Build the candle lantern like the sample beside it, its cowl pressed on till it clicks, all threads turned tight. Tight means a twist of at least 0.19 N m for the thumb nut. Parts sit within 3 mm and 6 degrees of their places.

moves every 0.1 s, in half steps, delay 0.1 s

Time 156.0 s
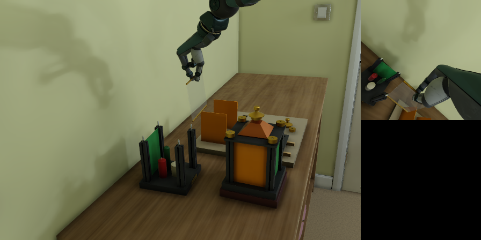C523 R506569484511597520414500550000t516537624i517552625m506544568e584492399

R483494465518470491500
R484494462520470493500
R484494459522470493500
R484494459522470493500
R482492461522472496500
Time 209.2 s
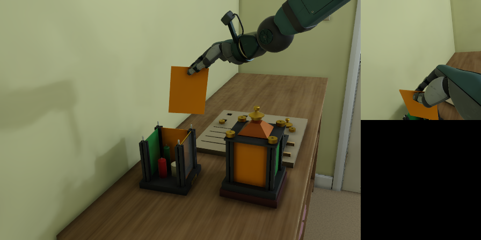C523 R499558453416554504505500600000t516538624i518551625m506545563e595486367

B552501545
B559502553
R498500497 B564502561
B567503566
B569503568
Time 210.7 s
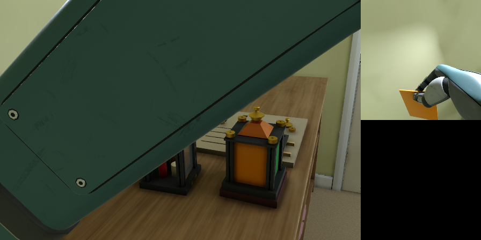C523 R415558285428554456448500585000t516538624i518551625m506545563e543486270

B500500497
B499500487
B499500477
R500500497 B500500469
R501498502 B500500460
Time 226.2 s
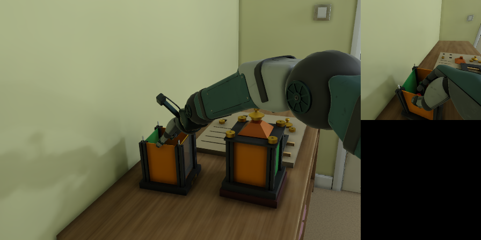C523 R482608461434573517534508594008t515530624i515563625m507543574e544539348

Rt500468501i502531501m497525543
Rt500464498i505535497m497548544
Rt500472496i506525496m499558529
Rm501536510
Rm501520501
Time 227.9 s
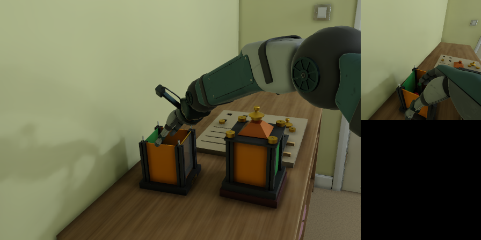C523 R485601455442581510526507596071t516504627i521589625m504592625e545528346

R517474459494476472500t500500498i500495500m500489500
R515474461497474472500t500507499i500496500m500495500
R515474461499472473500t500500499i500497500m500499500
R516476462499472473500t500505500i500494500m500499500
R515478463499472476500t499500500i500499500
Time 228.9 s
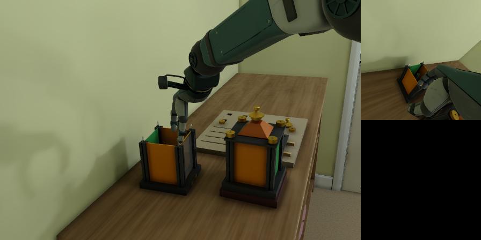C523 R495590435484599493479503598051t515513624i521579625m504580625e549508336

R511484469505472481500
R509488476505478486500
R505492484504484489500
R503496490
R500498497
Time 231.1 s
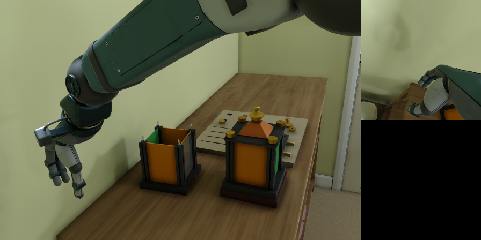C523 R438587370499600495424503565052t515513624i521580625m504581625e528503305

B500500575
R500500500 B500500570
B500500563
B500500555
B500500545
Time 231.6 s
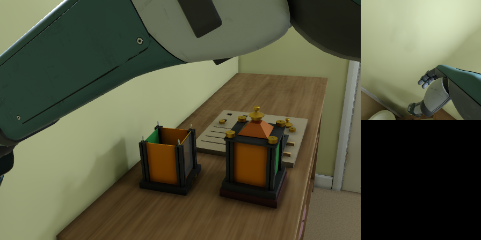C523 R419587327500600495410503544052t515513624i521580625m504581625e523503288

R500498500 B500500535
R501498502 B500500524
B500500512
R500500503 B499500503
B495500499
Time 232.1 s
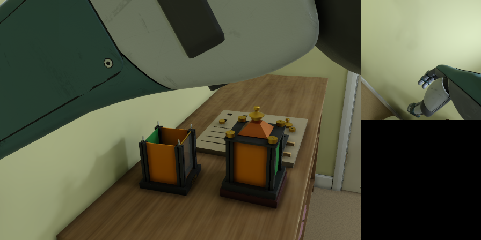C523 R415587310501600495406503535052t515513624i521580625m504581625e522503282

B490500499
B484500500
B479500500
B473500500
B468500500
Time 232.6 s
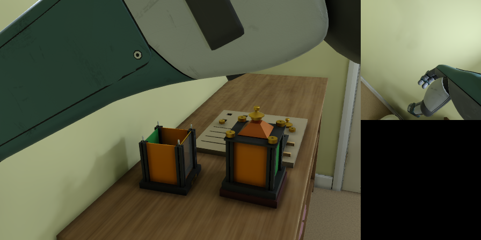C523 R419587317501600495406503535052t515513624i521580625m504581625e527503290

B464500500
B460500500
B455500500
B450500500
B446500500
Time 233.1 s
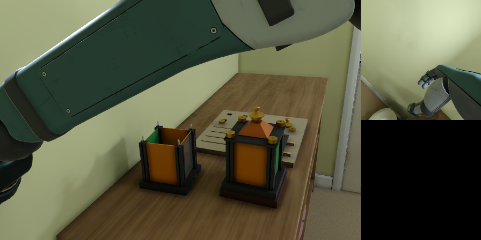C523 R430587334501600495406503535052t515513624i521580625m504581625e539503309

B443500500
B439500500
B436500500
B433500500
B431500501
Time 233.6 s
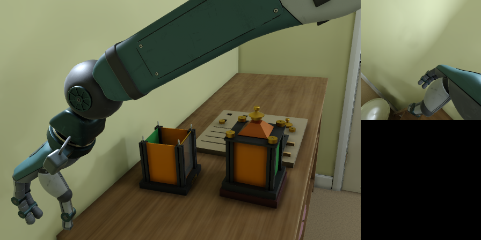C523 R448587361501600495406503535052t515513624i521580625m504581625e557503336

B428500501
B426500500
B425500500
B424500500
B423500501
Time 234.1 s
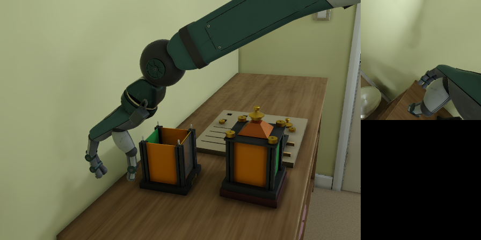C523 R468587393501600495406503535052t515513624i521580625m504581625e578503369

B423500500
B422500500
B423500500
B424500501
B425500501
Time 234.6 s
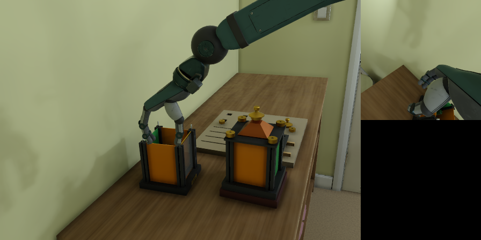C523 R490587428501600495406503535052t515513624i521580625m504581625e600503403

B427500500
B428500500
B430500500
B433500501
B436500500
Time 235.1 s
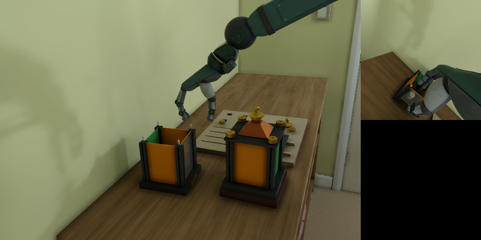C523 R511587459501600495406503535052t515513624i521580625m504581625e620503434

B439500500
B442500500
B446500501
B450500500
B454500500
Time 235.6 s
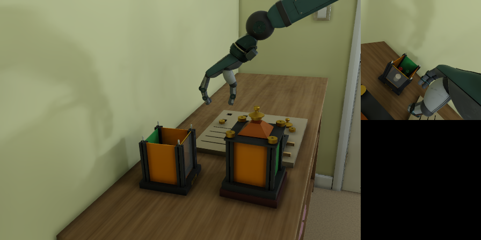C523 R527587485501600495406503535052t515513624i521580625m504581625e636503459

B459500500
B464500500
B469500500
B474500500
B478500500
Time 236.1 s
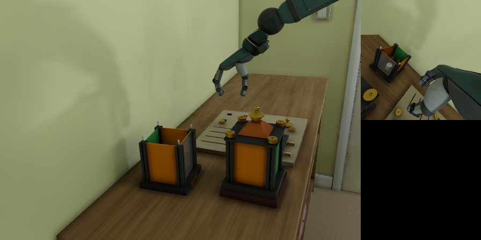C523 R538587502501600495406503535052t515513624i521580625m504581625e645503475

B483500500
B489500500
B495500500
hold
hold
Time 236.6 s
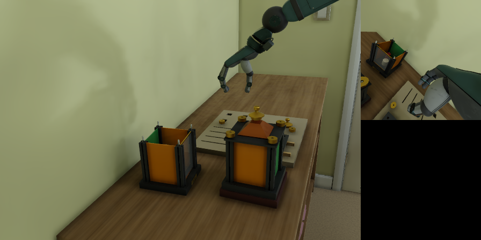C523 R541587507501600495406503535052t515513624i521580625m504581625e648503479

hold
R503500500
R514506499
R529516498500502500500
R547538499
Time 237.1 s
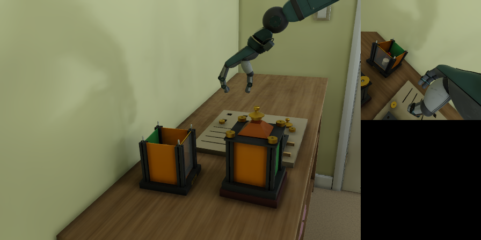C523 R543588507501600495406503535052t515513624i521580625m504581625e650501479

R558558501500502500500
R564570499500504500500
R566574500
R567574499500504500500
R566574500
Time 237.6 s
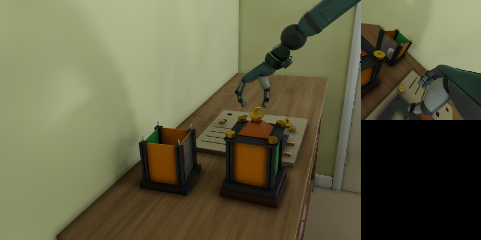C523 R559604507500600495407502537052t515513624i521580625m504581625e653498480

R566574500499504498500
R566574500499504498500
R563572500500504500500
R554568499
R537556499500502500500
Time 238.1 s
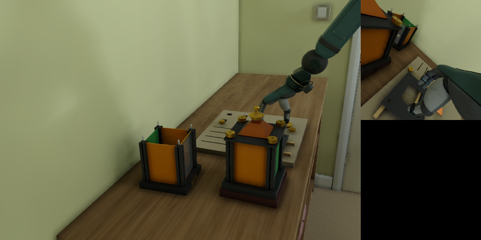C523 R575624507500600495409502541052t515513624i521580625m504581625e652500483

R518544501
R507524502
hold
hold
hold
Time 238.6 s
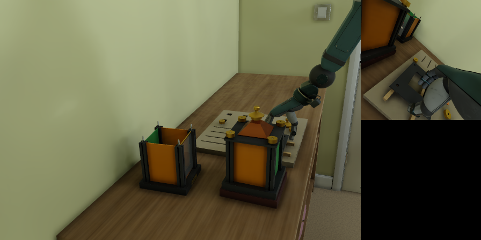C523 R579631507500600495409502542052t515513624i521580625m504581625e650503484

hold
R499514498499500498500
R499528498
R500530500
R500524500
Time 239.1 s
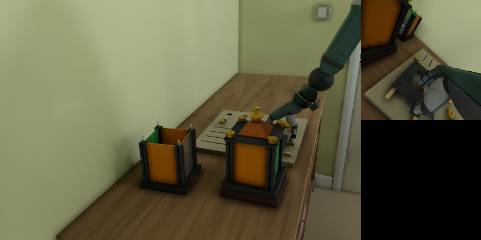C523 R579636507501600495409503542052t515513624i521580625m504581625e648506485

R503514500
R502506499
hold
Rt500506500i500494500m500494500
Rt500512500i500488500m500488500
Rt500512500i500488500m500488500
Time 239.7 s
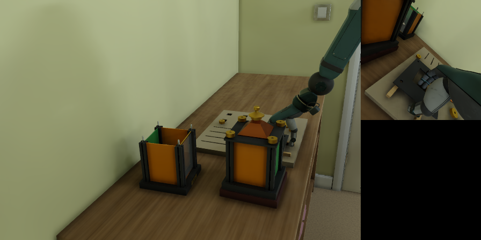C523 R579637507501600495409503542047t515516624i521578625m504578625e647507485

Rt500507500i500493500m500493500
Rt500503499i500498499m500500499
Rt501509498i500496499m500500499
Rt501515496i499492497m500497498
Rt501513497i499492498
Rt501514497i499489498m500494499
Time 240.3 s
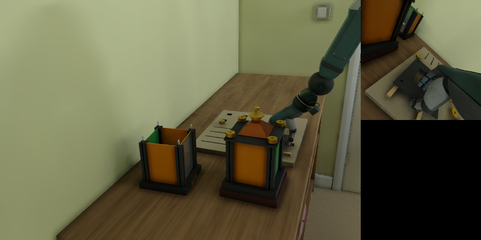C523 R579637507501600495409503542032t515524624i521570625m504571625e647507485

hold
hold
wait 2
R500490500
R499476498
R497460490500498500500
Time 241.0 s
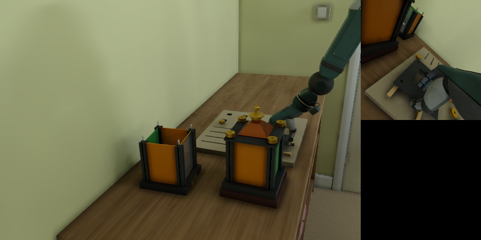C523 R579636507501600495409503542031t515524624i521570625m504570625e648506485

R493452478500494500500
R487450467500492500500
R484456462500492500500
R486466465500492500500
R491474472
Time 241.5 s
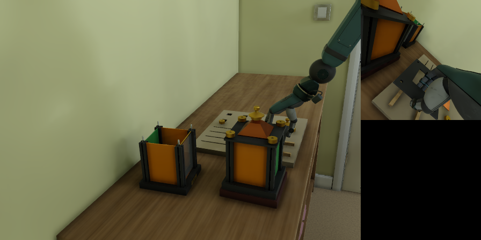C523 R576625500501600495407503537031t515524624i521570625m504570625e652498479

R491478479500496500500
R494482482500496500500
R496490488
hold
hold
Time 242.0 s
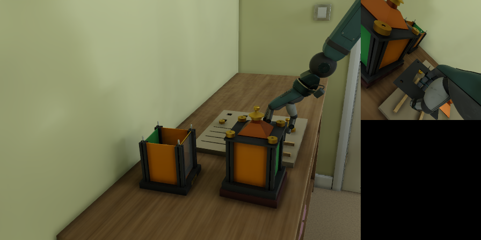C523 R575620495501600495406503533031t515524624i521570625m504570625e654496477

hold
hold
B502500497
B508500488
B518500474
R497500500 B528499460
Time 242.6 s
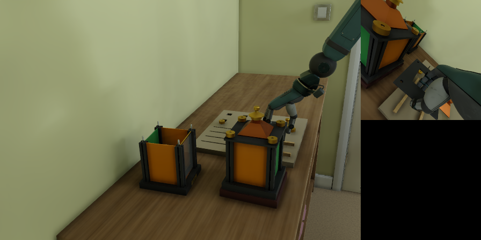C523 R575620497501600495407503535031t515524624i521570625m504570625e652497476

R497500500 B536498448
B543498439
R501500502 B548497432
Rt500514496i500490497 B552496426
B554496422
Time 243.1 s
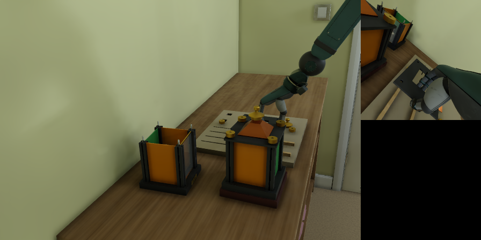C523 R570620511500600495416503555031t515524624i521570625m504570625e640497474

B555496424
B553496425
B550497430
B545497437
B539498446
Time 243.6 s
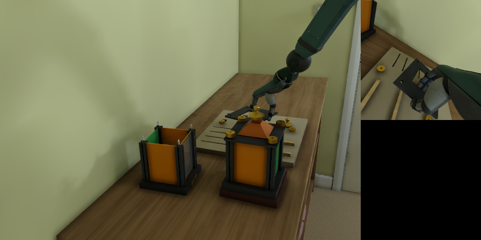C523 R567620528499600495434503575031t514523624i521569625m504570625e626497475

B530498456
B521499470
R503498500 B512499483
R499498498
hold
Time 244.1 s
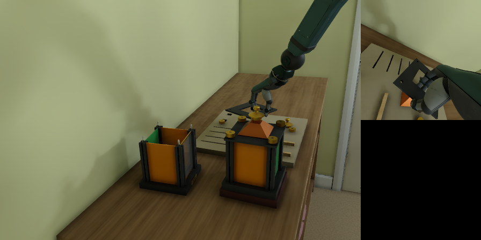C523 R568620537498600495444503583031t514523624i521569625m504570625e621497476

hold
hold
hold
R491476492500498500500 B500500500
R481454482500494500500
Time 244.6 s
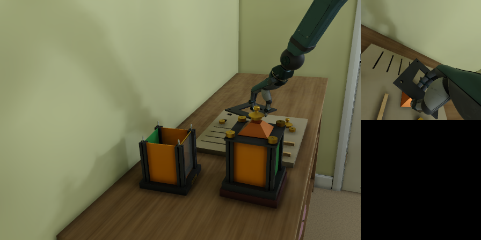C523 R568620536498600495444503582031t514523624i521569625m504570625e621496475

R458452459500488500500t502514497i500491498
R435466439501482502500
R424472430501480502500
R421474427500478500500
R420472425500478500500
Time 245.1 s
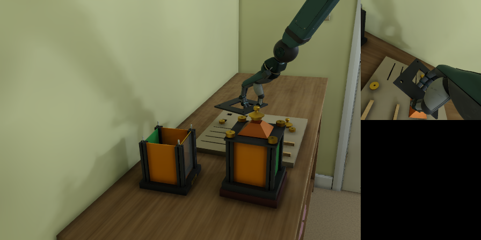C523 R554610523498600495433502574031t515523624i521569625m504570625e618491465

R419474423501480502500
R419474423500480503500
R420472425501480502500
R420472425501480502500
R422474424500480500500
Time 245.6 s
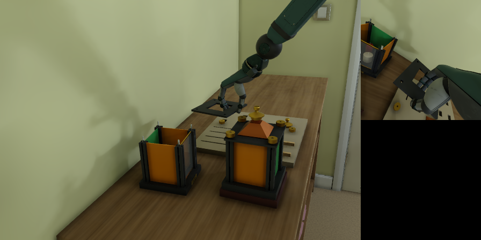C523 R534603504499600496420502560031t515523624i521569625m504570625e613490456

R421474422498482501500
R419472423500482503500
R420472425500482503500
R422474424501482502500
R424476427501484502500
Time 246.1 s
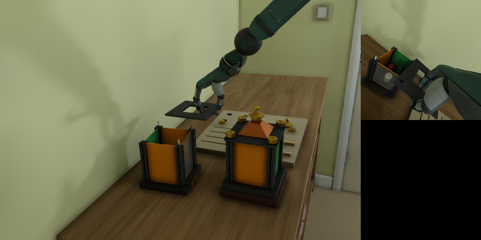C523 R513596485499600495411501545031t515523624i521569625m504570625e606492449

R429478431501486502500
R441492442498488501500
R453508455500490500500
R470522470
R485528484500498503500
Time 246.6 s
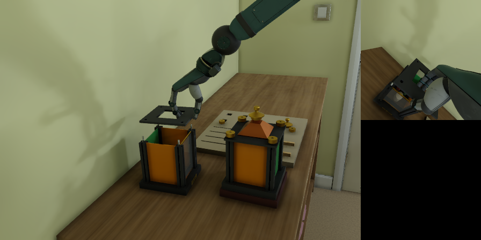C523 R498594470500600495406501534031t515523624i521569625m504570625e599497445

R495526494
R500524497
R499514498
R500506500
hold
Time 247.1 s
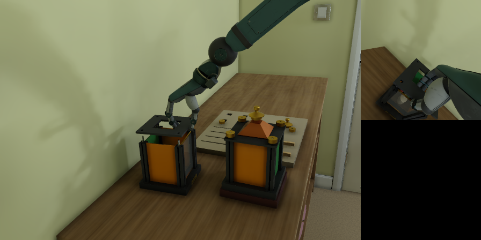C523 R496600469498600495406500534031t515523624i521569625m504570625e597499445

hold
R500498500
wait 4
R500502500
R500506500
R501508502498502501500
R501510502
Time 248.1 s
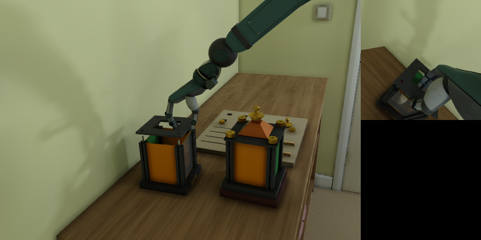C523 R497601469498600495406500534031t515523624i521569625m504570625e597500445

R501510502t503514498m500494498
R500512500
R500510500
R500510500
R502510499
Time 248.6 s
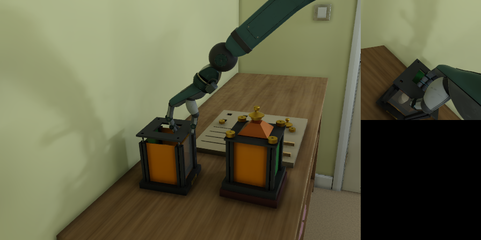C523 R497604469498600494406500535031t516523625i521569625m504569625e596501445

R500510500
R500510500t501514496
R500510500
R500510500
R501510502
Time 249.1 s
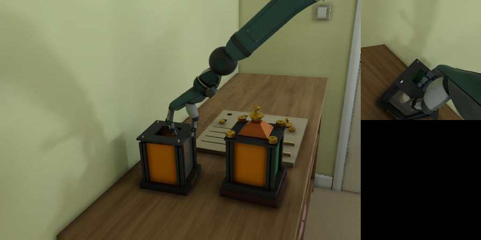C523 R497606469498600494406500535031t516523624i521569625m504570625e595502446

R503508500
hold
hold
hold
Rt500507499i500495499m500497499
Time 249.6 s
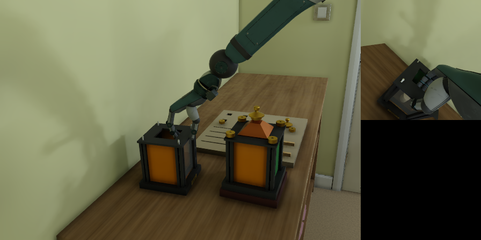C523 R497608469498600494406500535032t515523624i521569625m504570625e594503446

Rt501500500i500499500m500499500
Rt500498500i500502500m500502500
Rt500496500i500504500m500504500
R500500500t500492500i500509500m500509500
hold
Rt500495500
Rt500499500
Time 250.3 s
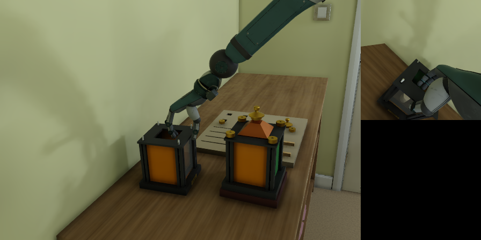C523 R497608469498600494406500535048t515515624i521578625m504579625e594503446

hold
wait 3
R500488500
R500476500
R500474500
R500480500
